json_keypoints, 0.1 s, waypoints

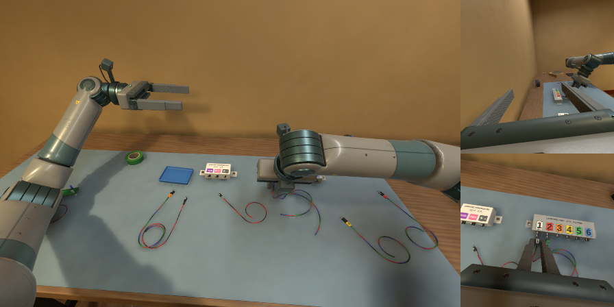R 555 -31 28, 49 7 -87, 14 -99 0, 18. L 670 285 234, 24 -97 -7, -97 -24 4, 128. Camera 140 19 466, 76 16 -62, 21 -98 0
{"right": {"points": [496.0, -39.1, 132.7, 552.1, -11.9, 28.4, 557.4, -49.4, 28.4]}, "left": {"points": [641.9, 401.4, 241.8, 598.3, 267.4, 236.5, 741.9, 302.7, 230.6]}}

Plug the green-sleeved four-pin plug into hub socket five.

{"right": {"points": [496.9, -49.4, 146.6, 553.5, -22.2, 42.5, 558.7, -59.7, 42.5]}, "left": {"points": [641.7, 400.8, 242.2, 598.1, 266.8, 236.7, 741.7, 302.1, 230.9]}}
